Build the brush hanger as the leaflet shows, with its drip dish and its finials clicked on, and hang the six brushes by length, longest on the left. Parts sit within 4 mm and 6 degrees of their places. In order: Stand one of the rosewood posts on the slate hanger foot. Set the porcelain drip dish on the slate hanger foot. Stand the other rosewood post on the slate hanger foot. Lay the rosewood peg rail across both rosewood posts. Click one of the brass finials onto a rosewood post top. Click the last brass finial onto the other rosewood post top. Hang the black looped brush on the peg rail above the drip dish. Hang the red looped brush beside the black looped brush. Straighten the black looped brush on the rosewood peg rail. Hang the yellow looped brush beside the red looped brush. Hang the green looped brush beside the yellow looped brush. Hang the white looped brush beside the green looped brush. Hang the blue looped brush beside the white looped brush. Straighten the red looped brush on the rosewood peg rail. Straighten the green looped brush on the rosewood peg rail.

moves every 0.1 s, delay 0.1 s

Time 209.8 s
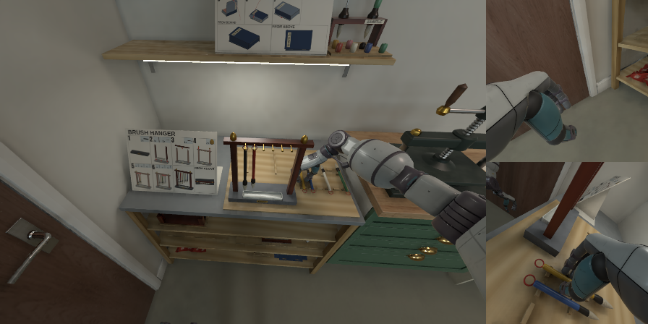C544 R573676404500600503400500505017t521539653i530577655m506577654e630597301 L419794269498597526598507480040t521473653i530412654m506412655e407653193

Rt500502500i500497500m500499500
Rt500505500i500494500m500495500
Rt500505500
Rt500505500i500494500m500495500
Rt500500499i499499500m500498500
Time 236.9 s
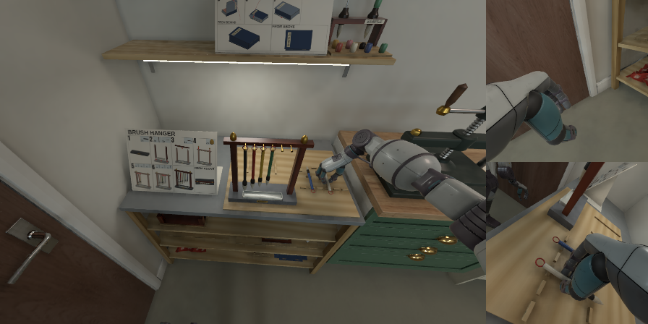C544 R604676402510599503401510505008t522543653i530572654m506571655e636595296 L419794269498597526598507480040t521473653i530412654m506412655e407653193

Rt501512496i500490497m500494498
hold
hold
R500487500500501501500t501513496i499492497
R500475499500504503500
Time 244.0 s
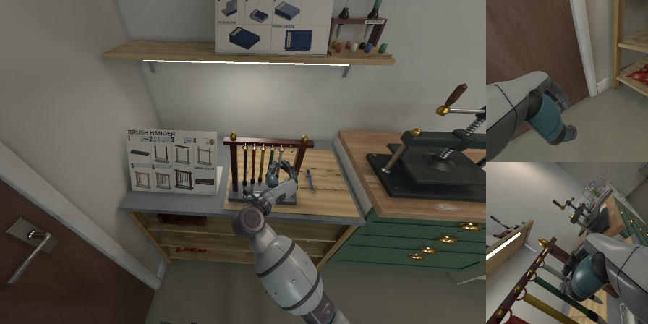C544 R535622373503503600600497497011t521541653i530572654m505572655e575661240 L419794269498597526598507480040t521473653i530412654m506412655e407653193

Rt500498500i500503500m500503500
Rt500497500m500502500
Rt500498500m500502500
Ri500501500m500503500
Rt501501500i500501500
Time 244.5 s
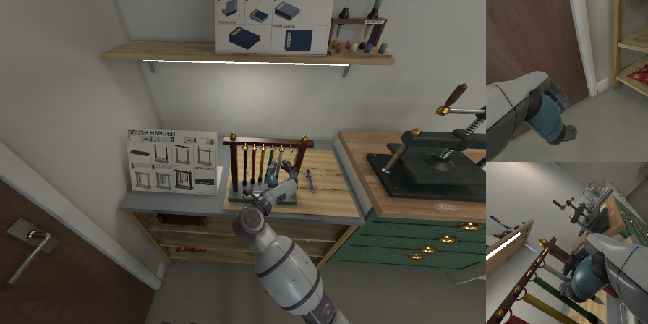C544 R535622373503503600600497497016t521539653i530575654m505575655e575661240 L419794269498597526598507480040t521473653i530412654m506412655e407653193

hold
hold
hold
R500500487
R500501475499499499500
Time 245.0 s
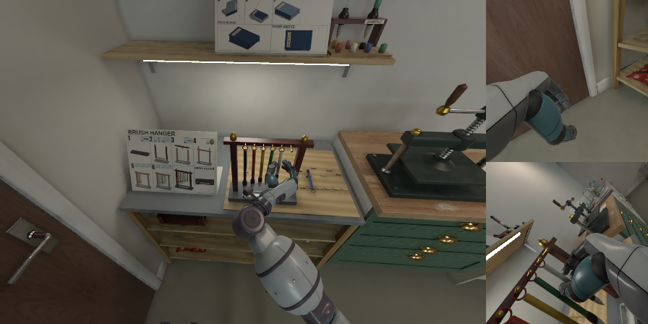C544 R535622372503503600600497497017t521540653i530576654m505577655e576661239 L419794269498597526598507480040t521473653i530412654m506412655e407653193

R504501470498492492500
R510501475497485486500t500499500i500501500e565484476
R518503483495480483500
R522504489494479482500e583467480
R524505494494479482500e580461482
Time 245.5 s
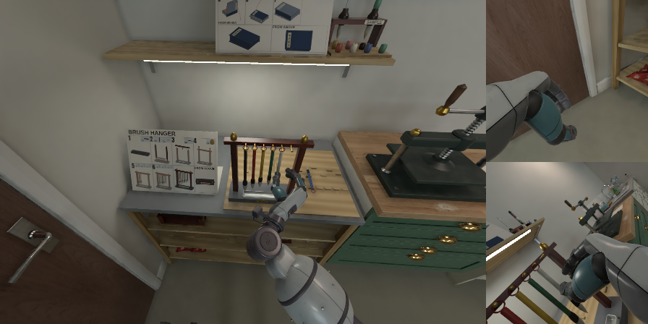C544 R539624360480512597594475523018t521539653i530577655m505577655e605652227 L419794269498597526598507480040t521473653i530412654m506412655e407654194

R524506496495479482500e581452490
R525505499495480482500e581442499
R527507503494480483500
R528507507494480483500
R527510508494479482500
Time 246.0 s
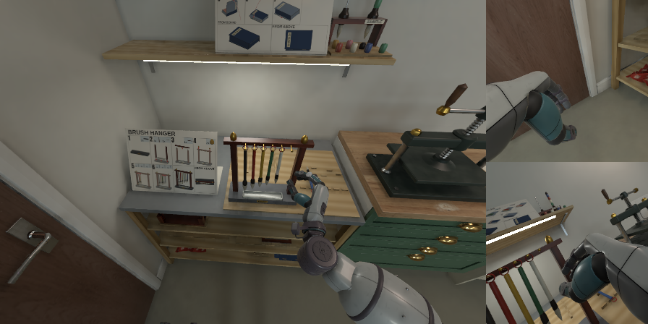C544 R549627359456529585572454553018t521539653i530577655m505577655e644623227 L419794270498597526598507480040t521473653i530412654m506412655e407653194

R527509510495479481500
R527509513495479481500
R526510516495479481500
R525511518495478481500
R524512520495478481500
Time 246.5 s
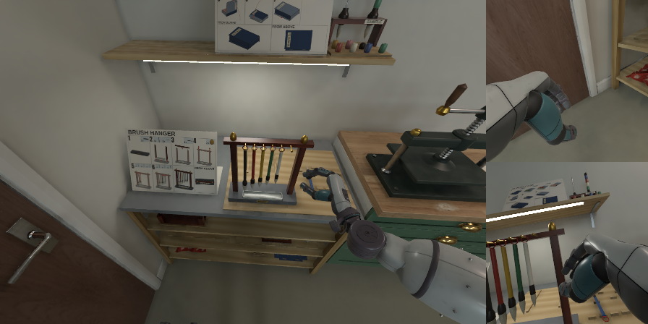C544 R561633365442553562529442576018t521539653i530577655m505577655e665590235 L419794269498597526598507480040t521473653i530412654m506412655e407653193

R523512521495479481500
R521512522496480481500
R519511523496480482500
R517512524497479482500
R516512525497479482500
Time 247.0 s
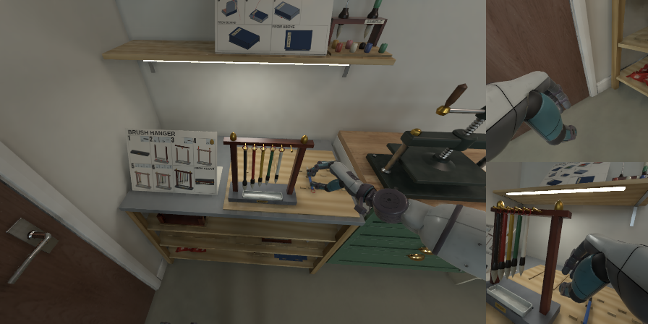C544 R571641374445575537480446582018t521539653i530577655m505577655e666583244 L419794269498597526598507480040t521473653i530412654m506412655e407653193

R515513525497479482500
R513511527497480483500e487511536
R511513526497479483500e484513540
R509513527498478482500
R508515526498478482500
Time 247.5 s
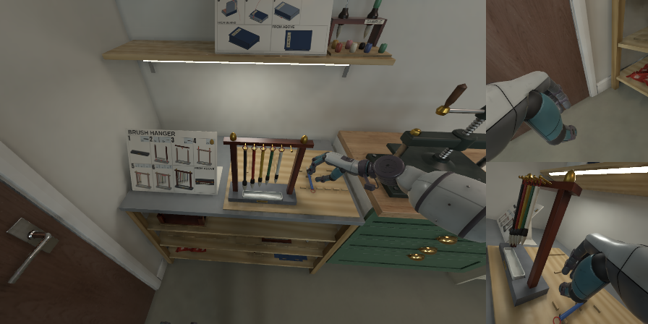C544 R578648387462591516436462567018t521539653i530577655m505577655e658590263 L419794269498597526598507480040t521473653i530412654m506412655e407654193

R507513526499478482500
R506514524499477482500
R504515523499476482500
R502517521499476482500
R501518518499477481500
